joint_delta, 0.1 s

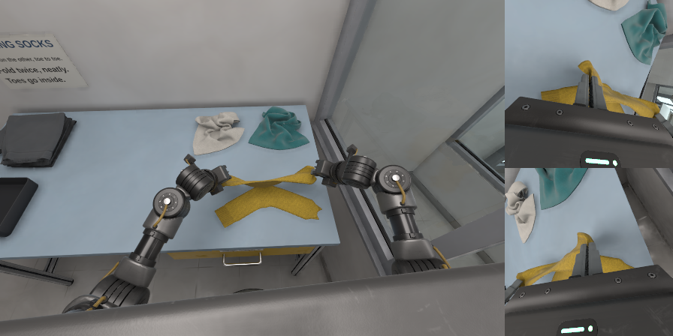R joints 8 18 3 97 -60 -53 85, 540 -276 932, 54 25 -80, -22 -88 -42, 2. L joints 13 4 -27 94 -20 -65 67, 551 54 931, 53 -27 -80, 19 -89 42, 4. Torso joints 940. Base. Head -6 56. Camera 120 -8 1624, 55 -6 -83, -10 -99 0

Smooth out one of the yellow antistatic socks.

R508501499485505511489501 L508500498488505509497496 B500500500
